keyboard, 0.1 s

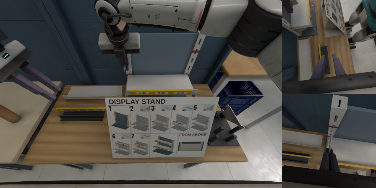R -69 317 415, 0 94 34, 100 -1 1, 3. L -318 312 258, 34 94 1, 1 1 -100, 28. Base. Head 0 51. Camera 591, 0 78 63, 100 0 0

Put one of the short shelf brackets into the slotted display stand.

R> x3
